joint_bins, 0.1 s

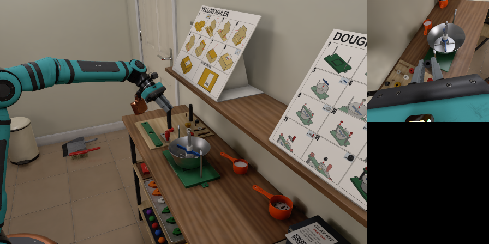R joints -31 14 89 -52 73 -87, 805 258 196, 52 -56 -64, -73 -68 0, 18. Base. Camera 557 -900 722, 23 86 -45, 96 -27 -2

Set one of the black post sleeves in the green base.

134 123 132 129 120 119 0 128 128 128
